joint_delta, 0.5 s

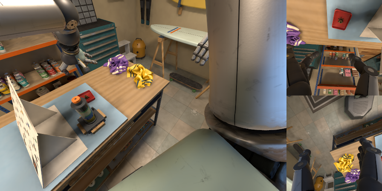R joints 150 -10 98 108 70 56 76, 347 -503 362, 0 0 -100, 0 100 0, 126, tips 0 -75 145, 23 74 147, 0 74 147, -23 74 147. L joints 124 -2 -119 69 -74 9 88, 708 32 263, 51 18 -84, -34 94 0, 80, tips 0 49 145, 23 -102 129, 0 -48 147, -23 -102 129. Torso joints 725. Base. Camera 123 -41 579, 57 -33 -75, -50 -87 0

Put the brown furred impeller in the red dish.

L505490499472495513482515t500508500i500500500m500493500r500500500 B500500500
